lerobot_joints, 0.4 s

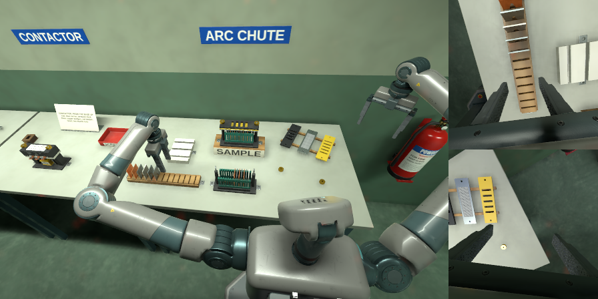R joints 135 43 -112 78 -61 106 -111, 602 -359 278, 0 0 -100, -58 -81 0, 128. L joints -13 103 32 104 108 -104 -69, 441 562 138, 0 -1 -100, 100 -1 0, 66. Torso joints 566. Base. Camera -168 157 923, 67 13 -73, 13 -99 -6
{"right_j1.pos": 134.7, "right_j2.pos": 43.2, "right_j3.pos": -111.6, "right_j4.pos": 78.4, "right_j5.pos": -61.1, "right_j6.pos": 106.3, "right_j7.pos": -111.3, "right_grip.pos": 100, "left_j1.pos": -13.3, "left_j2.pos": 103.0, "left_j3.pos": 32.2, "left_j4.pos": 103.9, "left_j5.pos": 107.8, "left_j6.pos": -103.7, "left_j7.pos": -69.2, "left_grip.pos": 52, "t1.pos": 566.0, "forward.pos": 0.0, "left.pos": 0.0, "turn_left.pos": 0.0}

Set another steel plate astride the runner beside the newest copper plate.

{"right_j1.pos": 134.7, "right_j2.pos": 43.3, "right_j3.pos": -111.6, "right_j4.pos": 78.4, "right_j5.pos": -61.2, "right_j6.pos": 106.3, "right_j7.pos": -111.2, "right_grip.pos": 100, "left_j1.pos": -13.7, "left_j2.pos": 98.9, "left_j3.pos": 32.0, "left_j4.pos": 95.0, "left_j5.pos": 100.5, "left_j6.pos": -106.7, "left_j7.pos": -80.4, "left_grip.pos": 52, "t1.pos": 566.3, "forward.pos": 0.0, "left.pos": 0.2, "turn_left.pos": 0.0}
